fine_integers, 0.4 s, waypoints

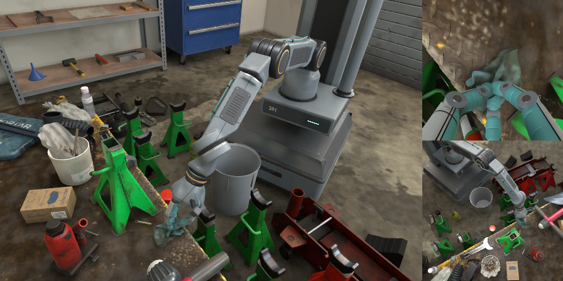R 830 -54 308, 45 -17 -88, 18 -94 28, 0, tips 0 -6 148, 7 2 149, -7 6 150. Camera 1205 296 980, -68 -43 -60, -56 83 4
82989,-5365,30780,28128,3534,6405,0,0,-601,14823,711,212,14905,-738,580,14952

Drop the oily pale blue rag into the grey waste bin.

82234,-6506,30753,28290,3536,6244,150,0,588,14221,-890,-498,14001,859,-532,13950
